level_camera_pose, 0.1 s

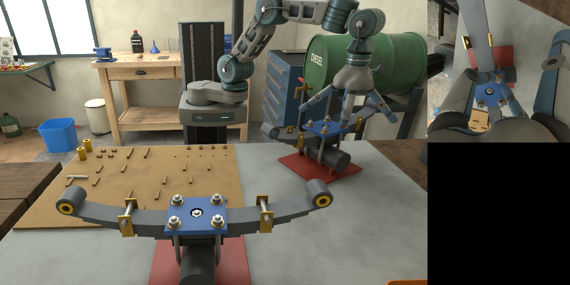R 389 311 737, 0 100 0, -40 0 -92, 22, tips 0 -20 157, 124 0 138, 0 21 157, -124 0 138. Base. Camera 487, -1 46 89, 100 2 0
R597578434500600500460500408022t500500500i500500500m500500500r500500500 B500500500

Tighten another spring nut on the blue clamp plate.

R597580434500600500461500408022
